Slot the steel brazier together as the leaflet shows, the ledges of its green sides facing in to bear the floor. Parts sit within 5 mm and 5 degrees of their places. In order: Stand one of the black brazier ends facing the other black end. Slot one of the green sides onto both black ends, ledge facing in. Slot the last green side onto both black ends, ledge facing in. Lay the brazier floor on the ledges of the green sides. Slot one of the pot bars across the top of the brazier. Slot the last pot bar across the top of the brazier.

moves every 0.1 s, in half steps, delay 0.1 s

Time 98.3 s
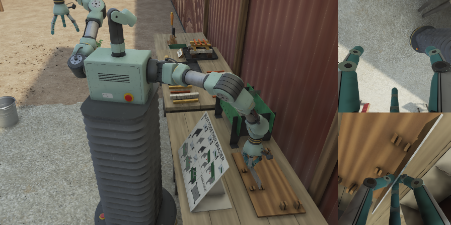C533 R596739511500600500401500484000t500491646i505504645m495504646e556626494 L339625682500600500598500482142t500582647i571459647m429459647e399592656

R518374634500444500500
R520376639500436500500
R520376639502432501500e517438550
R520376639502426501500e519448550
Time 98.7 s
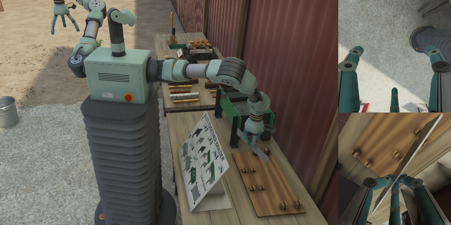C533 R600720530500600499410500457000t500491646i505504645m495504646e558613501 L339625682500600500598500482142t500582647i571459647m429459647e399591657

R519380641502422501500e522458552
R519394648503416499500e535470563
R523414659501410498500e549488575
R524438669501404498500
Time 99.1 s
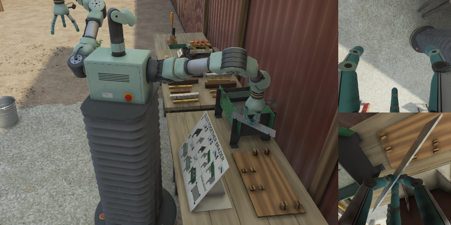C533 R603704551500600500434500425000t500491646i505504645m495504646e561605508 L339625682500600500598500482142t500582647i571459647m429459647e399591656

R527458677500402500500
R528476679502404501500
R527486681502410501500
R524496673502420501500
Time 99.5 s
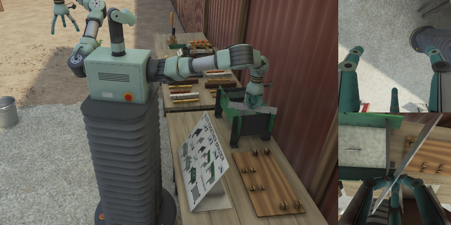C533 R608698577500600499477499403000t500491646i505504645m495504646e571607522 L339625682500600500598500482142t500582647i571459647m429459647e399591657

R522506661503432499500e562594609
R515524627503452499500
R511536591503468499500
R505532550
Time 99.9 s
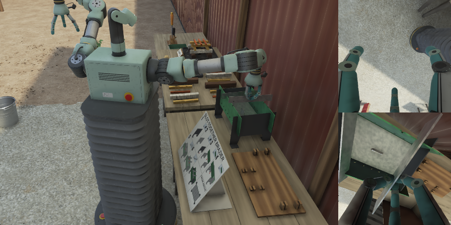C533 R611699601500600500511500401000t500491646i505504645m495504646e580618538 L339625682500600500598500482142t500582647i571459647m429459647e399591656

hold
R499506506
hold
hold
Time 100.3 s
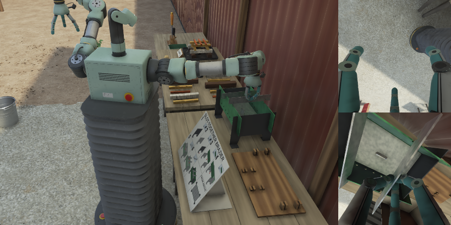C533 R612703605500600500516500401000t500491646i505504645m495504646e583625543 L339625682500600500598500482142t500582647i571459647m429459647e399591656

hold
R496498498
R496500498
R496506495
R494510495
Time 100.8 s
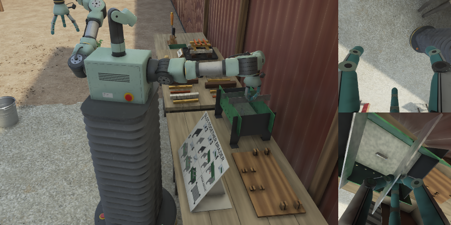C533 R612704606500600500516500401000t500491646i505504645m495504646e583626543 L339625682500600500598500482142t500582647i571459647m429459647e399591656

R494514495
R495516497
R496518498
R496520498
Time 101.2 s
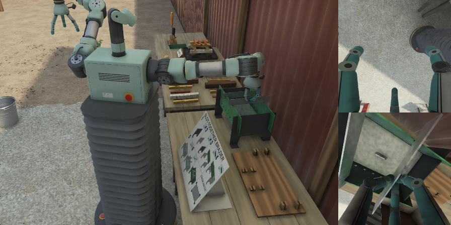C533 R612706605500600500516500401000t500491646i505504645m495504646e583626543 L339625682500600500598500482142t500582647i571459647m429459647e399591656

R496520498
R496520498
R496518498
R497516496
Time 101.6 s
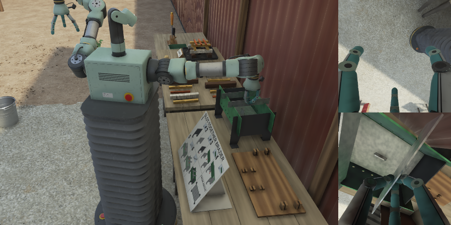C533 R611710605500600500516500401000t500491646i505504645m495504646e583628544 L339625682500600500598500482142t500582647i571459647m429459647e399591656

R497512496
hold
R496500498
hold
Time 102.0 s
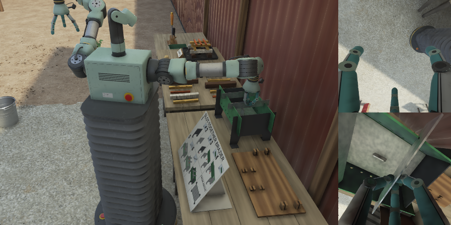C533 R611712605500600500516500401000t500491646i505504645m495504646e583629544 L339625682500600500598500482142t500582647i571459647m429459647e399591656

hold
R497498496t500519488i477486482m523486481
R498500495t500507497i491495495m508495495
Rt500499500i501500500m499500500
Rt500498500i502501500m498501500
Rt500497499i503501499m498501499
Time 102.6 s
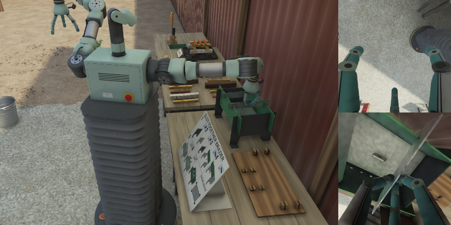C533 R611712605500600501516500401001t500490646i506505646m494505646e583629544 L339625682500600500598500482142t500582647i571459647m429459647e399591656

R497496496t500497499i503501499m497502499
R497476496t500489500i509505500m490505500
R494450499t500494501i505502501m493503501
R482416504t500489501i511506502m488506501
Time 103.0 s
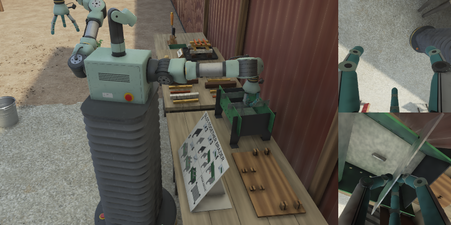C533 R612712605500600500516500401011t500485646i510507645m490507645e583628544 L339625682500600500598500482142t500582647i571459647m429459647e399591656

R467394512t500484500i516508501m484508501
R440382525t500482500i519510500m482510500
R418382536t500487500i514508500m486507500
R402388541e498482508
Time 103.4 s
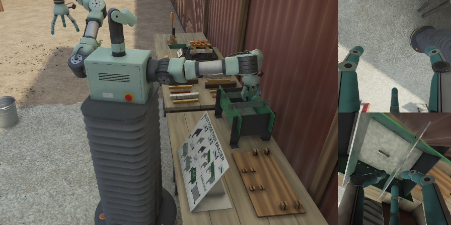C533 R608699606500600500516500401046t500467646i526515646m474515647e582623542 L339625682500600500598500482142t500582647i571459647m429459647e399591656

R399398542
R409414536
R426434529
R450456517
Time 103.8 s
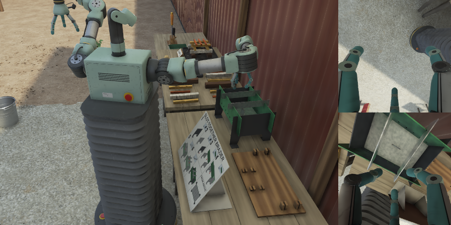C533 R594684613501600500516500401062t500461647i533520646m466519646e582619543 L339625682500600500598500482142t500582647i571459647m429459647e399591656

hold
hold
hold
hold
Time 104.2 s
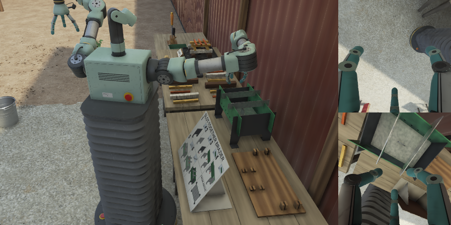C533 R589679616500600500516500401062t500461647i533520646m466519646e582619545 L339625682500600500598500482142t500582647i571459647m429459647e399591656

hold
hold
hold
hold
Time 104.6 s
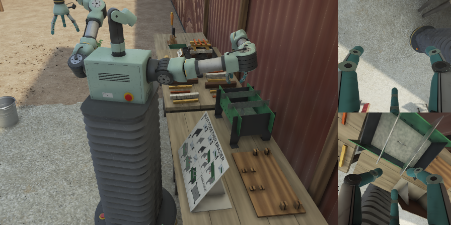C533 R588679616500600500516500401062t500461647i533520646m466519646e582619545 L339625682500600500598500482142t500582647i571459647m429459647e399591656

hold
hold
hold
hold
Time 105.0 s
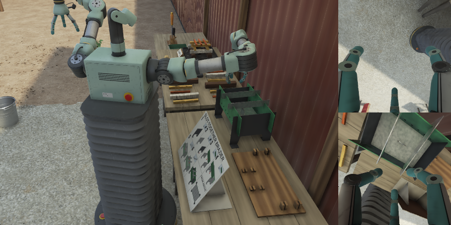C533 R588679616500600500516500401062t500461647i533520646m466519646e582619545 L339625682500600500598500482142t500582647i571459647m429459647e399591656

done
